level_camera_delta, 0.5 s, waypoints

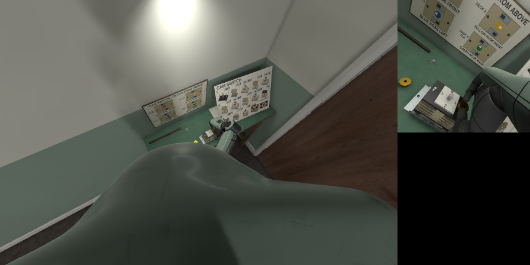R 113 893 470, -1 100 3, -47 -3 88, 8, tips 23 36 128, 24 75 130, 8 53 81, -14 49 73. Camera 965, 0 89 45, 100 0 0

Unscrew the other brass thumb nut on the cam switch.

R499502501499412499497t499502499i501496498m500500501r500500501
